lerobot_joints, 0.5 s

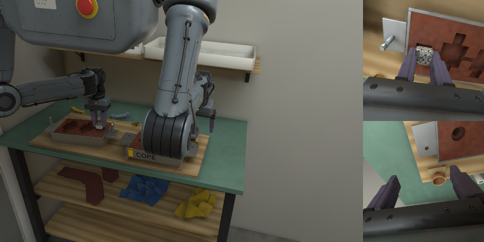R joints -39 0 0 132 0 -76 1, 275 -247 160, 30 0 -95, 0 100 0, 94. L joints -20 8 -22 111 29 -90 2, 290 177 86, 0 0 -100, -14 99 0, 29. Torso joints 771. Base. Camera -600 -371 651, 86 19 -47, 24 -97 5
{"right_j1.pos": -39.0, "right_j2.pos": 0.1, "right_j3.pos": 0.0, "right_j4.pos": 132.1, "right_j5.pos": -0.2, "right_j6.pos": -75.9, "right_j7.pos": 0.5, "right_grip.pos": 100, "left_j1.pos": -19.9, "left_j2.pos": 8.3, "left_j3.pos": -22.2, "left_j4.pos": 111.3, "left_j5.pos": 29.2, "left_j6.pos": -89.5, "left_j7.pos": 2.4, "left_grip.pos": 31, "t1.pos": 771.1, "forward.pos": 0.0, "left.pos": 0.0, "turn_left.pos": 0.0}

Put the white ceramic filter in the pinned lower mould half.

{"right_j1.pos": -39.0, "right_j2.pos": 0.2, "right_j3.pos": 0.0, "right_j4.pos": 132.1, "right_j5.pos": -0.2, "right_j6.pos": -75.9, "right_j7.pos": 0.6, "right_grip.pos": 100, "left_j1.pos": -19.4, "left_j2.pos": 7.7, "left_j3.pos": -21.8, "left_j4.pos": 110.0, "left_j5.pos": 28.8, "left_j6.pos": -90.0, "left_j7.pos": 1.8, "left_grip.pos": 0, "t1.pos": 771.1, "forward.pos": 0.0, "left.pos": 0.0, "turn_left.pos": 0.0}
